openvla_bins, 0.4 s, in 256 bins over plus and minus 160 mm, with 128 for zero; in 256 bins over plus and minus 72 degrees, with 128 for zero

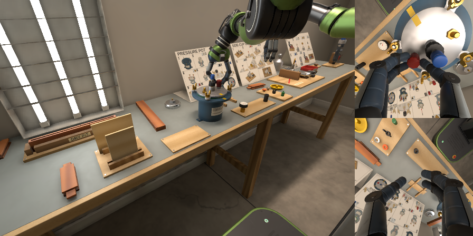R 452 -304 866, 3 86 50, -15 50 -85, 30, tips 0 -24 145, 12 23 147, -12 23 146. L 192 -174 792, 13 87 49, -99 5 16, 19, tips 0 20 146, 12 -16 147, -12 -17 147. Base. Camera 428, -4 -87 -50

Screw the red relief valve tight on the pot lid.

128 128 128 128 128 128 61 128 128 128 128 128 128 128 128 128 128 128 129 131 188 162 5 128 124 126 128 131 127 128 131 127 128 128 128
